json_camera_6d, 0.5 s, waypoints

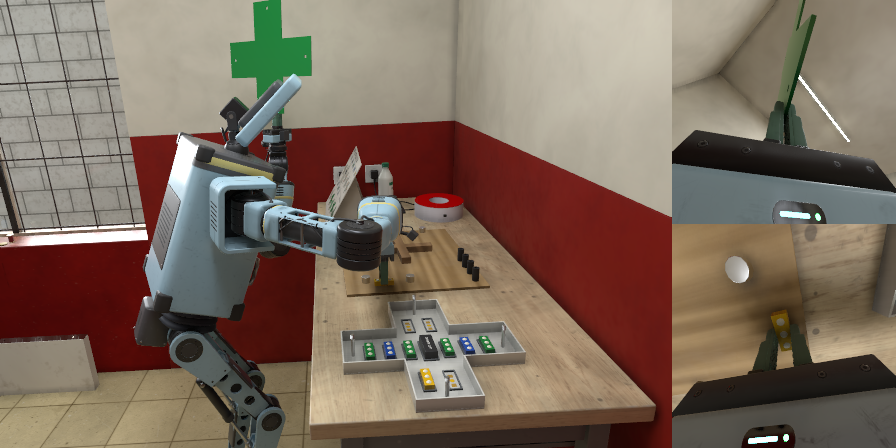R 137 155 1397, 5 95 31, 4 31 -95, 19. L -219 -426 1801, 0 -97 -26, -57 21 -79, 4. Base. Camera 635, -5 -95 -32
{"right": {"position": [0.137, 0.155, 1.397], "rotation": [0.998, -0.062, 0.025, 0.044, 0.311, -0.949], "gripper": 0.019}, "left": {"position": [-0.219, -0.426, 1.801], "rotation": [-0.821, -0.150, 0.551, -0.570, 0.212, -0.794], "gripper": 0.004}, "base": [0.000, 0.000, 0.000]}

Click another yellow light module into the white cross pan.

{"right": {"position": [0.139, 0.103, 1.350], "rotation": [0.968, -0.127, 0.216, 0.244, 0.293, -0.924], "gripper": 0.000}, "left": {"position": [-0.220, -0.428, 1.800], "rotation": [-0.822, -0.153, 0.549, -0.570, 0.214, -0.793], "gripper": 0.000}, "base": [0.000, 0.000, 0.000]}
